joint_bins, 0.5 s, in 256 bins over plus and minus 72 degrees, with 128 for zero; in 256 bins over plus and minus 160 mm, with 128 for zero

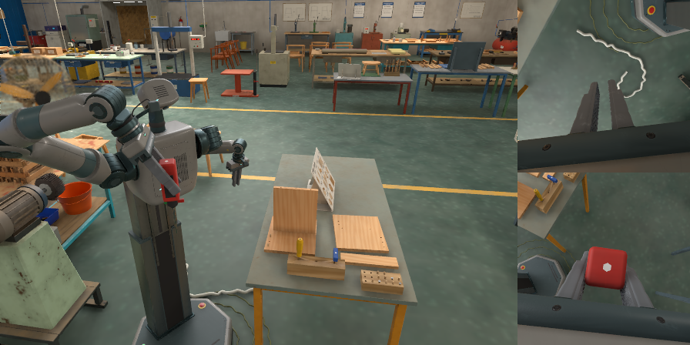R joints 149 46 -123 88 -43 77 160, 602 -265 785, 29 41 -87, 82 -57 0, 42. L joints -66 7 70 140 -125 107 -38, -89 527 238, -21 2 -98, -10 -99 0, 16. Torso joints 885. Base. Camera 1349 -687 1220, -64 63 -44, 70 71 -1

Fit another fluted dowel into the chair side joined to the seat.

127 128 128 127 128 128 127 63 128 128 128 128 128 129 129 32 128 45 144 155
